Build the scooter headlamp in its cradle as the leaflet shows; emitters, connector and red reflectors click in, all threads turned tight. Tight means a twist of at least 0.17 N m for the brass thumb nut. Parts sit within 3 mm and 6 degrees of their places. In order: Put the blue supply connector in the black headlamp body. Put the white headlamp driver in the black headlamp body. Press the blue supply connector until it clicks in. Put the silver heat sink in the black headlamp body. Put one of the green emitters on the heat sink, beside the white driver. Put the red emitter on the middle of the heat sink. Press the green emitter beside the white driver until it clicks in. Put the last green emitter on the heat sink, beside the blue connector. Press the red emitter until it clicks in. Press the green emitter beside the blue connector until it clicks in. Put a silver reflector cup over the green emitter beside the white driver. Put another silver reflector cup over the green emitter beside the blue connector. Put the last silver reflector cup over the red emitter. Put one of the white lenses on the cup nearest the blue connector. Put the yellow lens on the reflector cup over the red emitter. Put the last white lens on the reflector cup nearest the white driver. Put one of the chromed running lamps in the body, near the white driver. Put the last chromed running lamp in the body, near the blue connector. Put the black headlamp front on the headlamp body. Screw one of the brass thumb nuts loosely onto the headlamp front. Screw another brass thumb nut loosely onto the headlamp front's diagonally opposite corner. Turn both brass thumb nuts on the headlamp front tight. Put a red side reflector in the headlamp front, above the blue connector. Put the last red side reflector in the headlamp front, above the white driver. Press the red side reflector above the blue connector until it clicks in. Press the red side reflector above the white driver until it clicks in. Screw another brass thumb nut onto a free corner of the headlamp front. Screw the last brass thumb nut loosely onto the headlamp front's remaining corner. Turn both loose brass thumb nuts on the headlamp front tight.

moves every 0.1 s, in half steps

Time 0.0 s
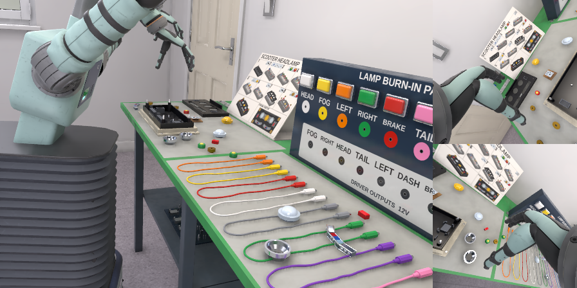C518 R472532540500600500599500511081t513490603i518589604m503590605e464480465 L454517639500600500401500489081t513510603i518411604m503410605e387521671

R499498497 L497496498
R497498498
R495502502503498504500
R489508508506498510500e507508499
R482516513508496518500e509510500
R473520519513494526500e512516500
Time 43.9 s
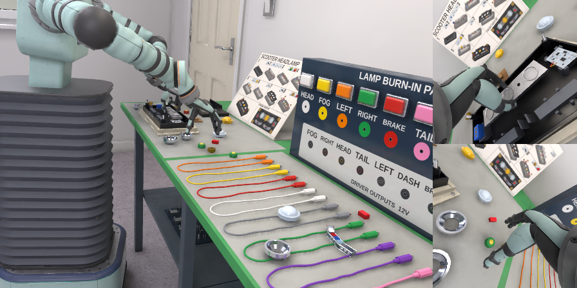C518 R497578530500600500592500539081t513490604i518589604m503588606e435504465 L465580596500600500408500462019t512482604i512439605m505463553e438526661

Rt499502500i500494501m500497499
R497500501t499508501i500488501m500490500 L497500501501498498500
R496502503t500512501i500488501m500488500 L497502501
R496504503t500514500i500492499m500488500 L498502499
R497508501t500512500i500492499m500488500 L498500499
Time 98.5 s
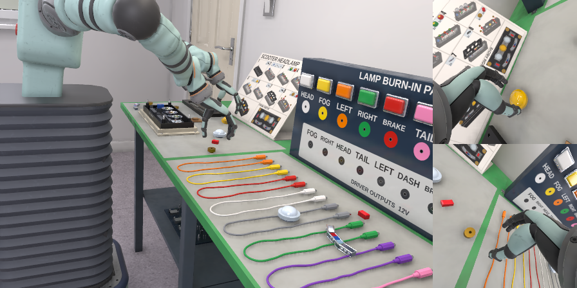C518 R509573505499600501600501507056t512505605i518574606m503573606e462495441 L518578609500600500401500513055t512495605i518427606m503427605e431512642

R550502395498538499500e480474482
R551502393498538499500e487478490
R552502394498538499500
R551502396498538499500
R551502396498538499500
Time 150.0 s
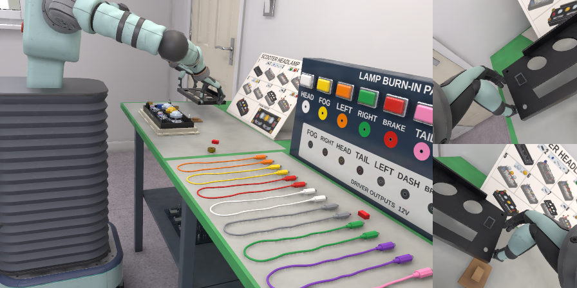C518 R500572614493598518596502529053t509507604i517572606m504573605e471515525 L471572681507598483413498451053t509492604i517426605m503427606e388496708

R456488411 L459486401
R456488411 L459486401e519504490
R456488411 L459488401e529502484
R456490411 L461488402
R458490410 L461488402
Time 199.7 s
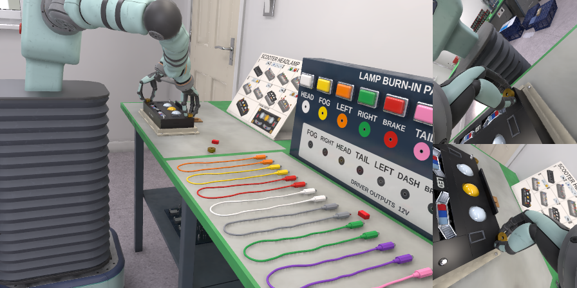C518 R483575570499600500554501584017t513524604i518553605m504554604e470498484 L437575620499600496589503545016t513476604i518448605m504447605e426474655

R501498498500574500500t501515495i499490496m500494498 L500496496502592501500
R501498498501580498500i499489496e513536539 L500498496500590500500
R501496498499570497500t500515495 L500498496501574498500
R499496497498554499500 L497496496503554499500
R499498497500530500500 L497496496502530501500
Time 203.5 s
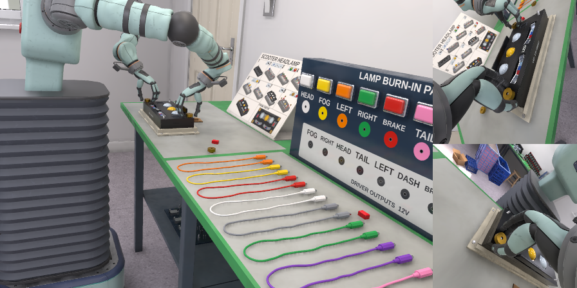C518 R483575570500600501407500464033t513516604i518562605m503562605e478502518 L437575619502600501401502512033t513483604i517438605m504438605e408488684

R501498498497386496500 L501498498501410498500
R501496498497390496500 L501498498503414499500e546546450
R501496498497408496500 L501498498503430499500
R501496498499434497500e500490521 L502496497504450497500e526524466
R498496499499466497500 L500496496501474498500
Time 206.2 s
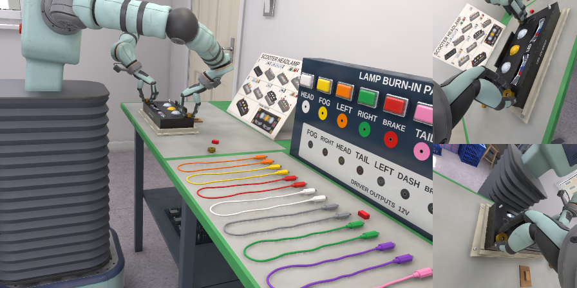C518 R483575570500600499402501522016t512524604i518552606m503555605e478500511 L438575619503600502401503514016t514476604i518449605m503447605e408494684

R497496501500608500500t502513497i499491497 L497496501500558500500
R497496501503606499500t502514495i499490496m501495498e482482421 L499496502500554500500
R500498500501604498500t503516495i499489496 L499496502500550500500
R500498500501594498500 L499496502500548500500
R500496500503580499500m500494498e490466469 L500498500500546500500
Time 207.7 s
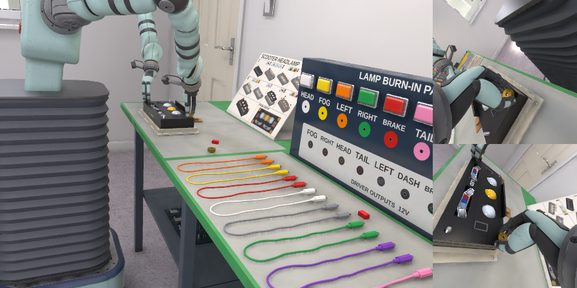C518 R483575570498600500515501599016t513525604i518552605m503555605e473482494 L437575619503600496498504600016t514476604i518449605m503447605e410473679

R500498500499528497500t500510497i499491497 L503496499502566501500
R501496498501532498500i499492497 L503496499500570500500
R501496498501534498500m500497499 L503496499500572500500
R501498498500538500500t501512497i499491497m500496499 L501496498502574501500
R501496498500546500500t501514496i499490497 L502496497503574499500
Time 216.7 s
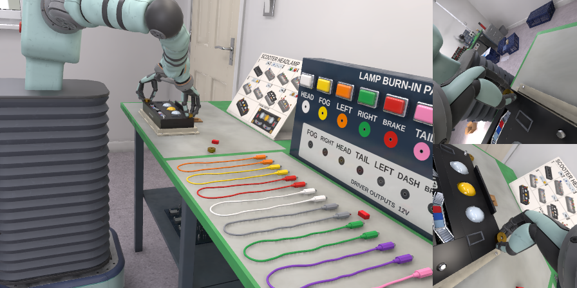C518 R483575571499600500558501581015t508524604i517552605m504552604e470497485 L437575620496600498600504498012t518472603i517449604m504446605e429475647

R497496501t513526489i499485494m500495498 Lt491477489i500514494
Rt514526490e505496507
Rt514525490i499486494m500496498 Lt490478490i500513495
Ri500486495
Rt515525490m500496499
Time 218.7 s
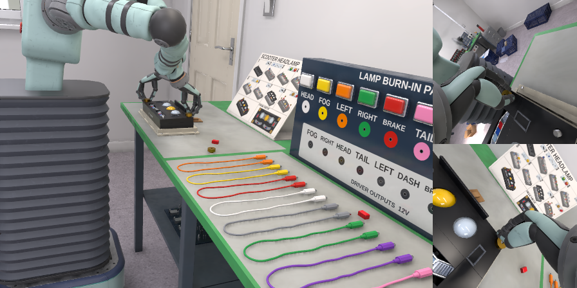C518 R484574572500600500584500554000t522543598i517545603m503548604e472502490 L437575621496600498600503495011t514471603i518451603m504445605e429475647

Rm500492497
Rt494511494i500487494
Rt496505497i502489495m500495498 Lt495491497i499503499m500506498
Rt493491503i501500500m500504500 Lt501500500i499500500m500501500
Rt490475506i500515503m500513501 Lt500501500i500499500m500499500
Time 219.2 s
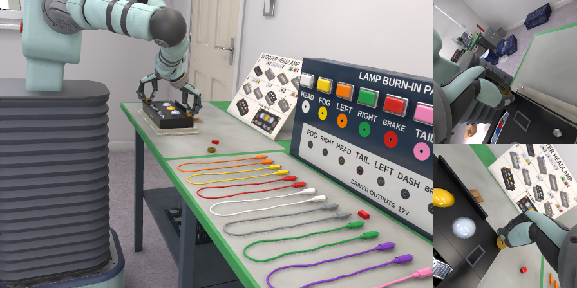C518 R484574572500600500584500554000t523546597i515545603m504547604e472502490 L437575621496600498600503495012t515472603i518451604m504444605e429475647

Rt491469506i501519503m500515501 Lt499501500i500498500m500499500
Rt490470505i501518502m500513501 Lt498502500i500498500m500498500
Rt488469505i501509501m500506501 Lt497502500i500498500m500497500
Rt486472504i501502500 Lt496508500i500491501m500494500
Rt486477501 Lt495510500i500489501m500496500
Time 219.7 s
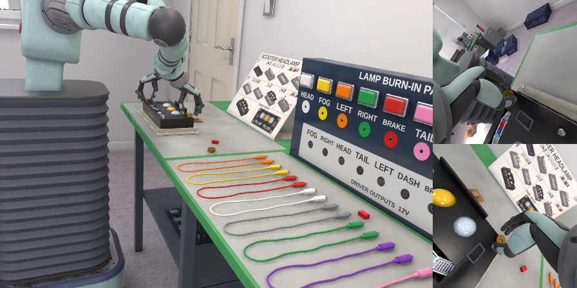C518 R483574571500600500584500554037t513513604i517564607m503562605e472502489 L437575620496600497600503495021t516477604i518446604m504441605e429475647

Rt497497500 Lt495510500i499489501
Rt502507501i501499499 Lt498504501i500496501
Rt505511501 Lt500500501
Lt501498500
Li500501500
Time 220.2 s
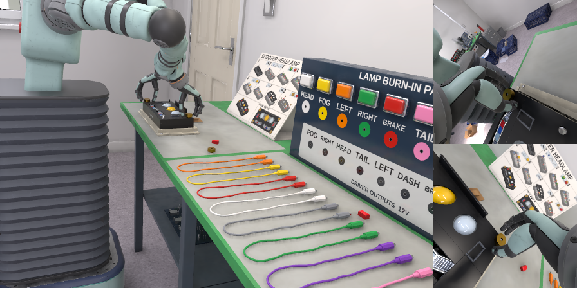C518 R484575571500600500584500554035t512515604i518562605m503562605e472502489 L437575620496600497600503495034t512484605i518437605m504438605e429475647

hold
hold
hold
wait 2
R496496503 L496498503
hold
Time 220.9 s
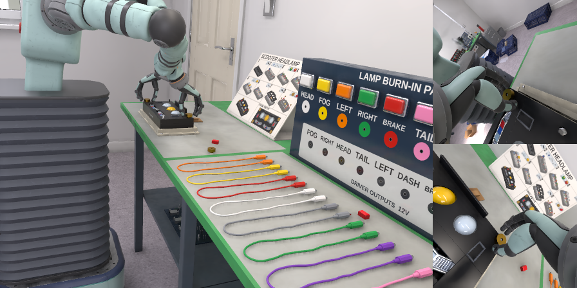C518 R483575571500600500584500554033t512516604i518562605m503562605e472502490 L437575620496600498600503495033t513483604i518438605m504438605e429475647

L496498503
hold
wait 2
L497498494501500498500
L496498486
L496498491501494498500
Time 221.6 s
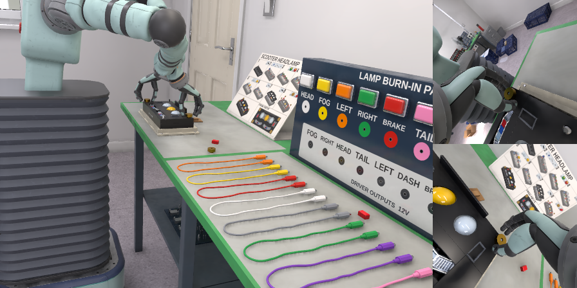C518 R483574571500600500584500554033t512516604i518562605m503562605e472502490 L437575618497600498600503496033t513483604i518438605m504438605e429475646

L497498496500484500500
L497496501500460500500
L498496503498436499500
L497498501498426499500
L496498500500424500500
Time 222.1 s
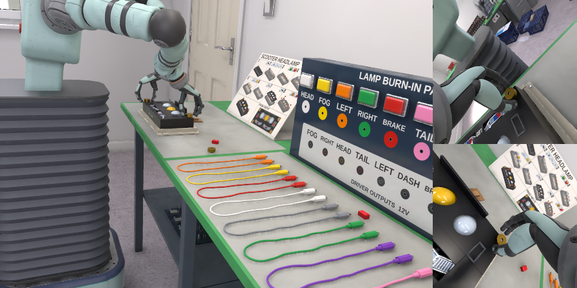C518 R483575571500600500584500554033t512516604i518562605m503562605e472502490 L437575618499600497590502544033t513483604i518438605m504438605e426476657

L497498501500424500500
L497498501500430500500
L497496501500458500500
L497496501498486499500
hold
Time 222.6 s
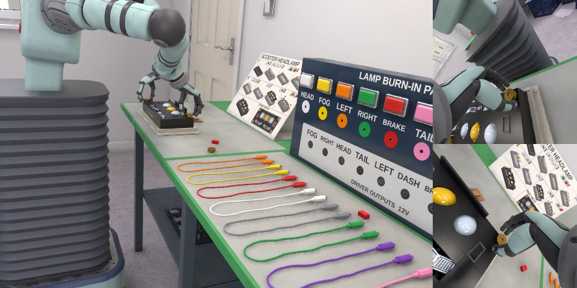C518 R483574571500600500584500554033t512516604i518562605m503562605e472502490 L437575618500600497564502577033t513483604i518438605m504438605e420476667

hold
hold
hold
Lt500495500i500506500m500505500
Lt500490500i500510500
Li500505500m500505500
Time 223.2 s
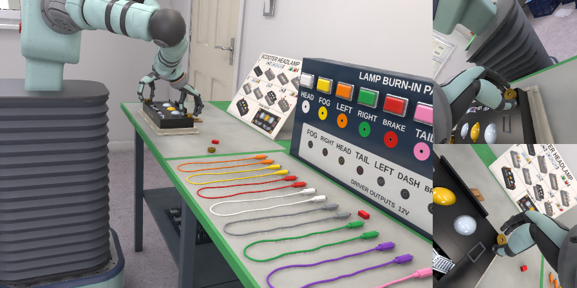C518 R483574571500600500584500554033t512516604i518562605m503562605e472502490 L437575618500600497564503576024t512480605i518444606m504442605e420476667

Lt500502500i500506500m500506500
Lt500499500i500501500m500501500
Lt501490497i499507498m500502499
Lt502475492i499514494m500505497
Lt504464484i499521490m500510495
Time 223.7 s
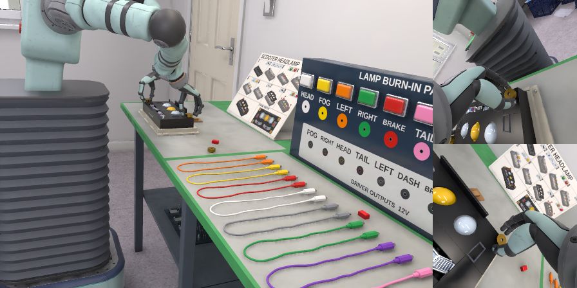C518 R483574571500600500584500554033t512516604i518562605m503562605e472502490 L437575618500600497564502576017t512478604i517448605m504448604e420476668

L497498501500510500500t505464483i499522490m500509496
L497498501500528500500i500523489m500507497e517502473
L498496499500542500500i501524489
L497496501502546501500t504466484
L496498503502546501500t501467485i500524489m500505498
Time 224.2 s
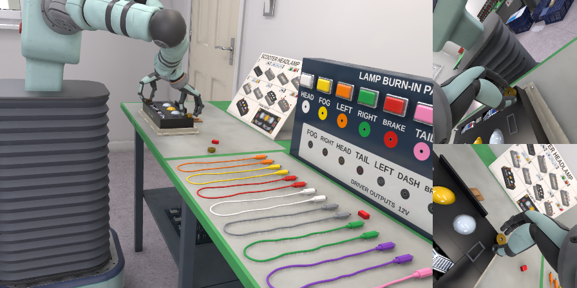C518 R484575571500600500584500554033t512516604i518562605m503562605e472502490 L438575618499600497582503556015t516476604i517447605m504451603e423476661

L495498502500546500500t499470487i499522491m500503499
L495498502500536500500t498473489i499520492m500502500
L497498501500518500500t497476491i500518493m501501500
Lt496478492i499516494m501500500
Lt495481494i501515495
Lt494482494i500514495m500499500
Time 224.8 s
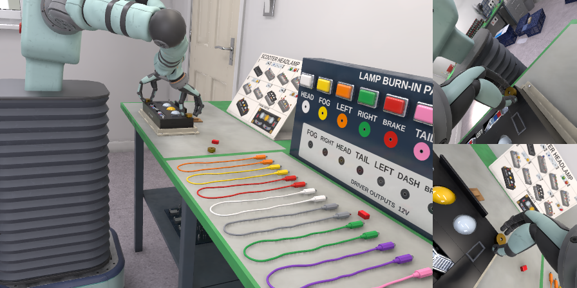C518 R483574571500600500584500554033t512516604i518562605m503562605e472502490 L437575618498600497594503535016t516476604i518446606m504450603e426476656

L496498503500514500500i499516494
L495498504500536500500t494481493i499517494m500501500
L496498503500548500500t495478492i499519493m500502499
L497498501501552498500t496474489i499521491m500506497
L497498498501542498500t497473488i499520491m500508496
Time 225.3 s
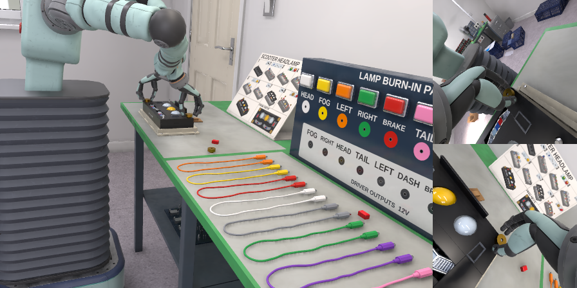C518 R483575571500600500584500554033t512516604i518562605m503562605e472502490 L437575620497600498600503504016t515476604i516448605m503448604e428476649

L497496496500522500500t496473488
Lt495471487i503523490m501508497
Lt495470486i504524489m501509496
Lt494471486i503523489
L498498495500510500500t493474488i499520491m501508496
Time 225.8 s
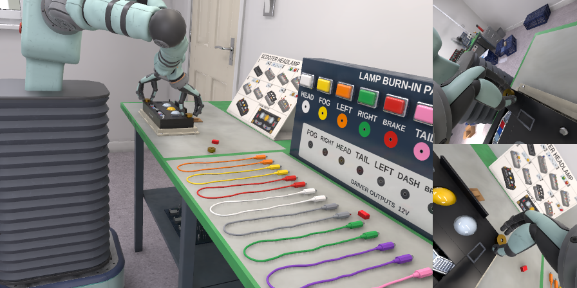C518 R483574571500600500584500554033t512516604i518562605m503562605e472502490 L437575620497600499600503495014t516475604i517448605m503448604e429475647

L497496494498528499500t492475490i500519492m501507497
L498496492498540499500t491477490
L498498492500544500500i499517492
L497496494500536500500t489478491i499516493m501506497
Lt489480492i499515494
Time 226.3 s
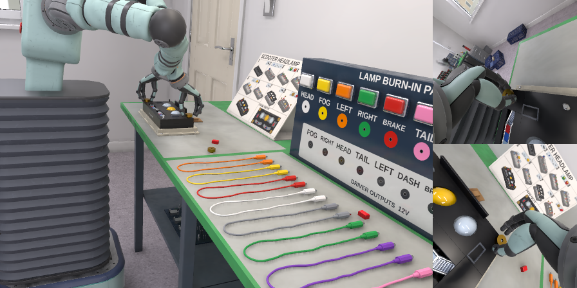C518 R483575571500600500584500554033t512516604i518562605m503562605e472502490 L437575620497600499594503467014t517475604i518449605m502448604e430474640

Lt488478491i500516494m502508497
Lt488477490m502510496
Lt488476489
L497496498500500500500i497513495m501511495
Li497511495
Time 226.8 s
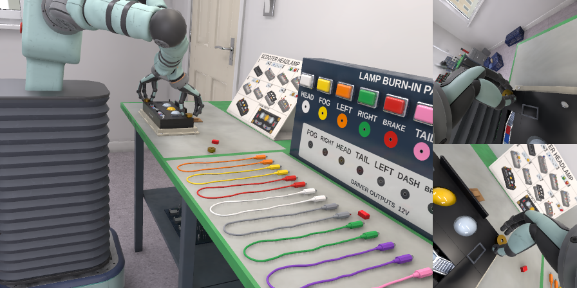C518 R483575572500600500584500554033t512516604i518562605m503562605e472502489 L438575621497600500593503463011t515474604i520453604m504446605e430474640

hold
Lt491478490
Lt494480492i499509496
Lt495491497i499504498m500505498
Lt500501500i500499500m500499500
Li500499500
Lt499501500i500499500m500498500
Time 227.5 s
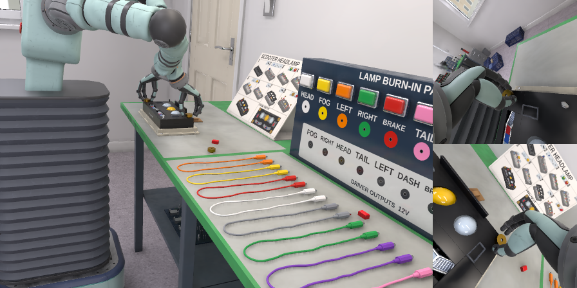C518 R483574571500600500584500554033t512516604i518562605m503562605e472502489 L438575620497600500593503463016t517476604i519450604m504445605e430474640

Lt498501500i500499500m500498500
Lt497503500i500497500m500496500
Lt496507500i499490500m500494500
Lt496508500i499488500
Lt497506500i498488500
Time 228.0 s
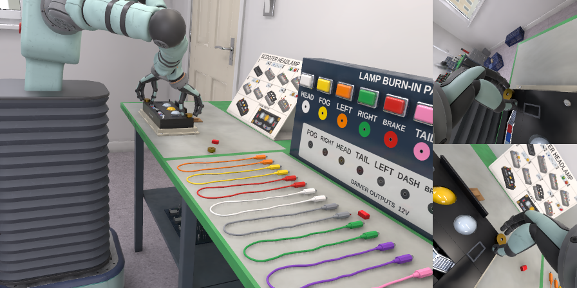C518 R483574571500600500584500554033t512516604i518562605m503562605e472502489 L437575619496600500593503463032t513483604i518439605m504438605e430474640

Lt499502500i499496500
hold
hold
hold
R497494501 L497494501
R496476500 L497476498
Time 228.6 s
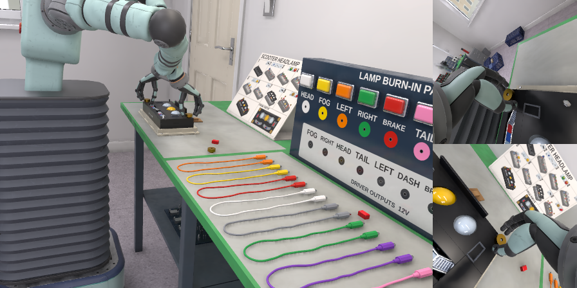C518 R483574571500600500584500554033t512516604i518562605m503562605e472502490 L437574620497600500593503463034t512484604i517437605m504438605e430474640

R497460496 L496460495
R506460490500500500500 L502458497498492499500
R519470478500502500500 L510466499498478499500
R544486454500504500500 L520480502500460500500
R566500431500504500500 L530490503500446500500
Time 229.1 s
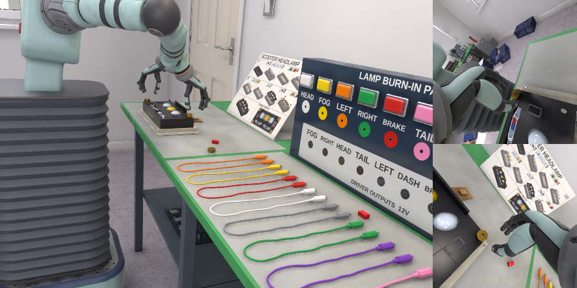C518 R488567565500600500585500553033t512516604i518562605m503562605e469495483 L440566619497600499598502479034t512484604i517437605m504438605e428469643

R574510420500506500500 L534496501501440498500
R576514417500506500500 L533500502501438498500
R576512417498506499500e478482469 L533500502501438498500
R574512417498506499500e484484480 L535500503501436498500
R575512418500506500500e489490487 L535500503501436498500
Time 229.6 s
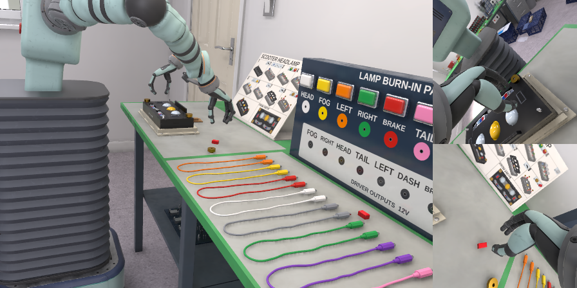C518 R511572540499600500588501548033t512516604i518562605m503562605e462490472 L451566619499600499590501543034t512484604i517437605m504438605e427474652

R575514418501508498500e496496495 L533500502501438498500
R575514418499508497500 L533500502501438498500
R575514418498506499500 L533500502501438498500
R575512418500506500500 L535498503501438498500
R572512421499506497500 L533500502501440498500e493504517
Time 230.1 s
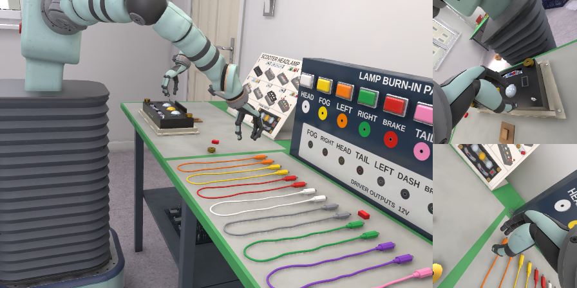C518 R533576517499600501591501542033t512516604i518562605m503562605e462489473 L462567619500600500551500586034t512484604i517437605m504438605e424477660

R559508435499504497500 L527500501501450498500e494500510
R543506451498504499500 L518498501498462499500e495500509
R524502474 L509496500498480499500e497502505
hold
hold
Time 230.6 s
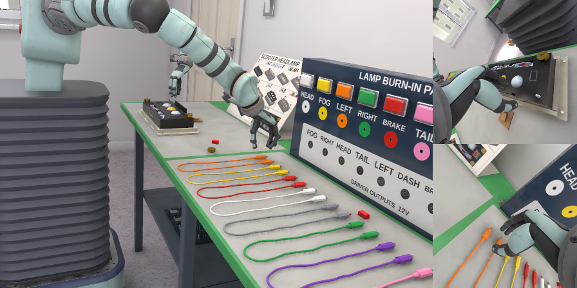C518 R541578507499600500592501540033t512516604i518562605m503562605e463493475 L466567619500600500529500596034t512484604i517437605m504438605e423477662

L496498503500500500500
hold
B501495500
B501485500
B502474500
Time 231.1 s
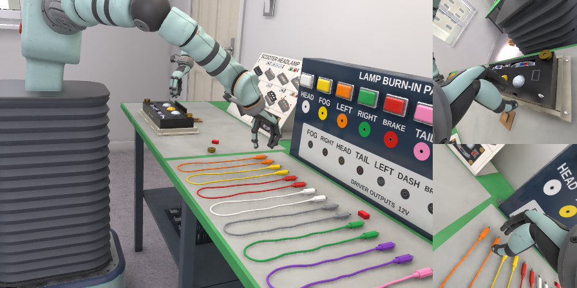C518 R542577505500600499592501540033t512516604i518562605m503562605e465493472 L467567617500600500529500596034t512484604i517437605m504438605e425477659

B503464500
B504455500
B505447500
B506442501
B506438501
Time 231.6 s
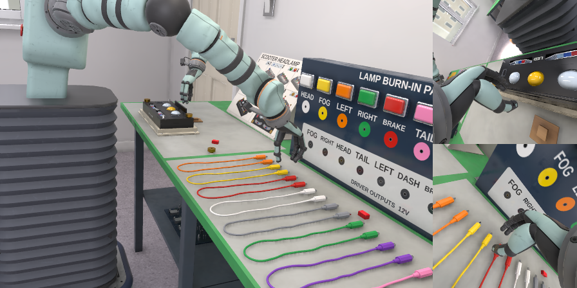C518 R556578480499600500591501540033t512516604i518562605m503562605e477493450 L481567592500600500529500596034t512484604i517437605m504438605e437477637

B506435500
B506434500
L497496498 B505435500
B505438500
B505443500
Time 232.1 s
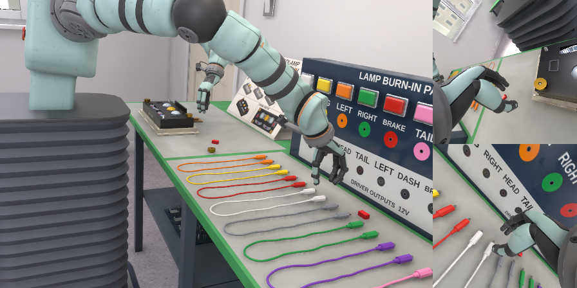C518 R573579448499600500591500540033t512516604i518562605m503562605e494493418 L498567560500600501529499596034t512484604i517437605m504438605e454477606

B505449500
B504456500
B503465500
B502475500
B501486500
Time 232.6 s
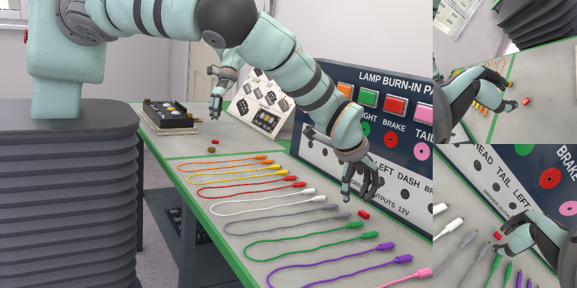C518 R583579431499600500591501540033t512516604i518562605m503562605e505493399 L507567542500600501529500596034t512484604i517437605m504438605e464477587

hold
hold
hold
hold
hold
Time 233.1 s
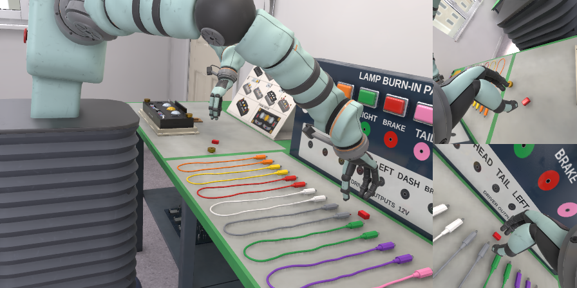C518 R582578431499600500591501540033t512516604i518562605m503562605e505493398 L507567543500600500529500596034t512484604i517437605m504438605e465477585

hold
hold
hold
R506500506i500498500m500498500 L496518503t500498500m500501500
R516506509i500499500m500499500 L497540501t500496500i500503500m500504500
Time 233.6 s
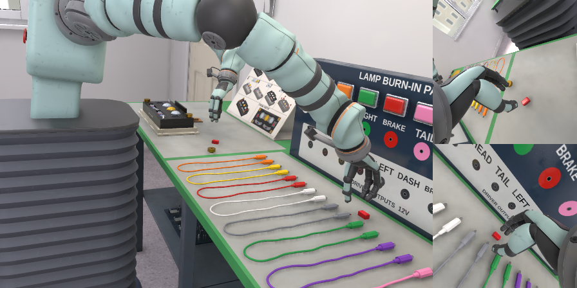C518 R584579432499600500591501540033t513516604i518561605m503561605e506494399 L507570543500600500529500596033t512483604i517437605m504438605e465478585

R522510510t501505499i500496499m500498499 L498550499
R521512507499502497500t500501500i500498500m500498500 L498550499i500504500
R515514506t500502500i500498500 L497548501t501497500i500500501m499500500
R510516506t500508499i500495499m500497499 L496544500t501492499i500504500m500502500
R504518505t500501500i500499500m500499500 L496534500t501500500i500499500m500500501
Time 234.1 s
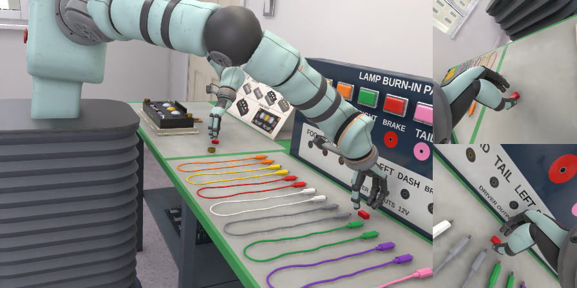C518 R589584433500600500592500540023t513521604i518557605m503558605e508501403 L507584542500600500529500596022t513477604i517441605m503442605e467490584

R499518502t500506499i500496499m500497499 L497524501t500502500i500501500
R497514501t500498501i500502501m500500501 L497516501m500499500
R496510500 L497512501
hold
Rm500501500
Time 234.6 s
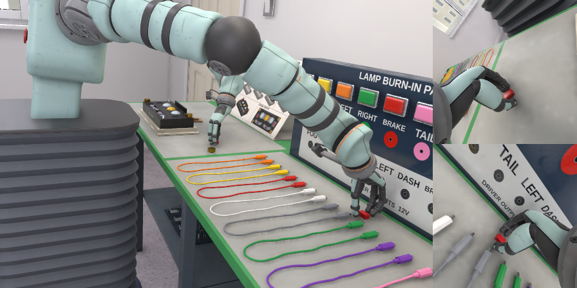C518 R589588433500600500592500540025t513521605i518558606m503558606e509504405 L507588542500600500529500596026t513480604i517441605m504441605e467494583

R496496503
hold
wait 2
R496494500
L497496498
hold
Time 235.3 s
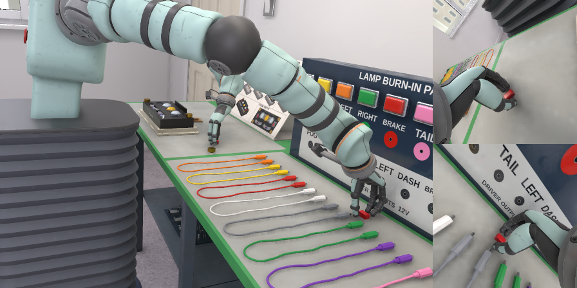C518 R589588433500600500592500540025t513520605i518558606m503559605e509504405 L507588542500600500529500596026t513480604i517441605m504441605e467494583

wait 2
Rt500506500i500494500m500495500 Lt500496500i500505500m500505500
L497498501
Rt500506500i500494500m500495500 Lt500496500i500505500m500505500
Rt500505500i500494500m500495500 Lt500496500i500505500m500505500
Rt500505500i500494500m500495500 Li500505500m500505500
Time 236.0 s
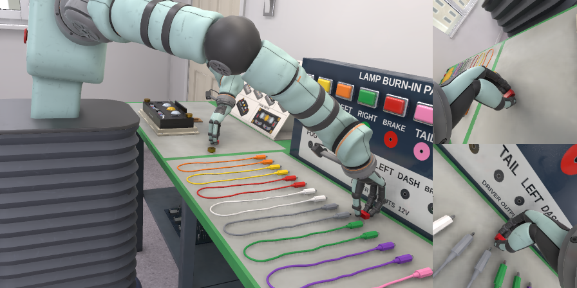C518 R589588433500600500592500540014t513526605i518552606m503554605e509504405 L507588542500600500529500596018t513476604i517446605m504446605e467494583

Rt500505500m500495500 Lt500497500i500505500m500505500
Rt500503499i500497499m500499499 Lt500497500i500505500m500505500
Rt501510496i499493497m500498498 Lt500496500
Rt502516493i499489495m500496497 Lt500497499i500502499m500501499
Rt502518493i499488495m500495498 Lt501491497i500506497m500502498
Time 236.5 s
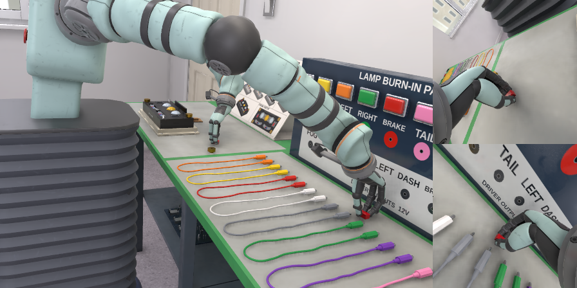C518 R589588433500600500592500540008t513529604i518549605m503550605e509504405 L507588542500600500529500596009t513474605i517452606m504452606e467494583

Lt501484494i500510495m500504497
Lt501484494m500505498
R497484501 L497486501t501484494i499510496
R497462501 L497464501m500505498
R490454506500496500500 L496456503m500506497
